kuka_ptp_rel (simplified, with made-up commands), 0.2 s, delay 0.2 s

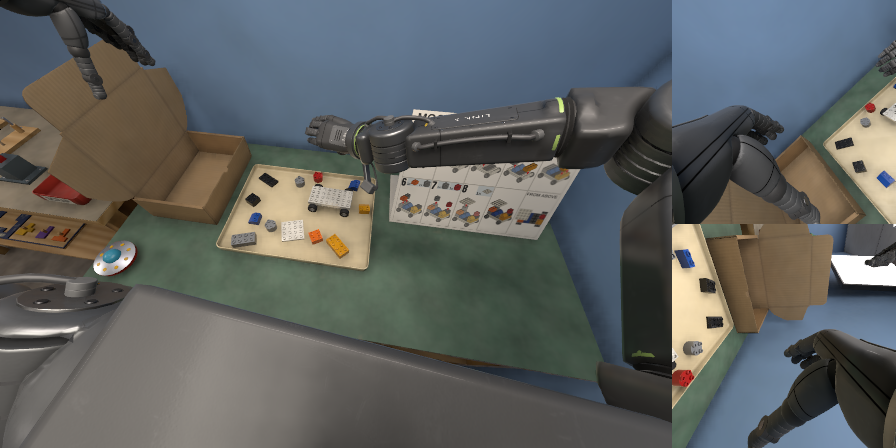R joints 104 17 -114 105 18 -27 42, 535 127 226, 70 20 -68, -6 97 22, 81, tips 13 -10 103, 18 89 104, 3 90 105, -11 90 102, -24 88 86. L joints 31 117 -8 115 110 -67 21, 399 406 408, 0 0 -100, -100 0 0, 81, tips 13 10 103, 18 -89 104, 3 -90 105, -11 -90 102, -24 -88 86. Torso joints 722. Camera 119 18 577, 50 12 -86, 23 -97 0

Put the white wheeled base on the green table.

R: PTP_REL {A1 -0.57, A2 0.36, A3 -0.76, A4 1.23, A5 7.73, A6 -6.21, A7 10.51}
L: PTP_REL {A1 -0.05, A2 0.00, A3 0.08, A4 -0.06, A5 0.03, A6 -0.04, A7 -0.03}
